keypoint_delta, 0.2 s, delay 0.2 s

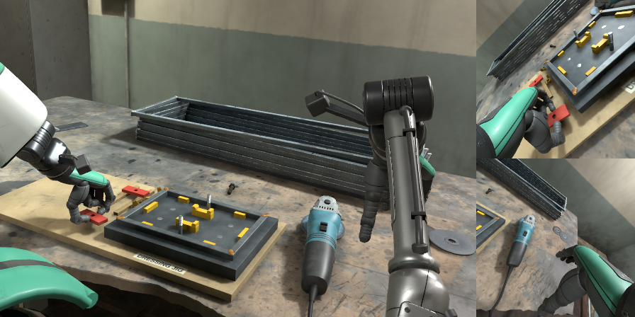R 226 297 582, -1 100 1, 56 0 83, 96, tips 15 -12 123, 21 106 124, 4 106 125, -13 107 122, -28 104 102. L -269 466 826, 1 100 -2, -54 -1 -84, 11, tips 17 -28 107, 18 -64 108, 6 -44 67, -10 -40 59, -21 -40 54. Base. Camera 500, 2 35 94, 100 -7 0

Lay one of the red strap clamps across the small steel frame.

R500500500 L531436508502500510497500488t500493497i501508497m500499496r500499498l500499499 B500500500
